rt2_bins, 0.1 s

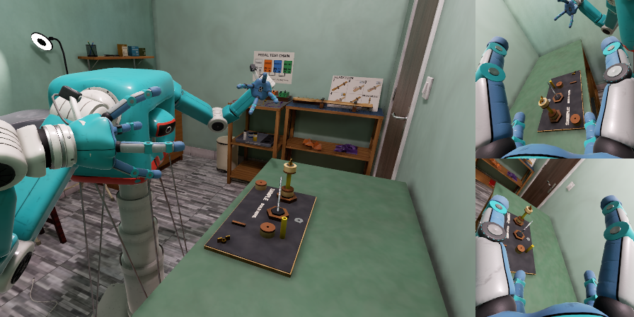R 236 -441 328, 72 69 -7, 69 -72 -1, 126, tips 0 -73 123, 72 0 123, 0 72 123, -72 0 123. L 443 127 317, -19 -98 -7, -94 16 31, 126, tips 0 73 123, 73 0 123, 0 -73 123, -73 0 123. Base. Camera 380 -886 469, 0 93 -37, 100 1 3

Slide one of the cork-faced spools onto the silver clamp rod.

0 128 128 128 128 128 128 0 128 128 128 128 128 128 128 128 128 128 128 128 129 127 128 128 128 128 0 128 128 128 128 128 128 128 128 128 128 128 128 133 129 120
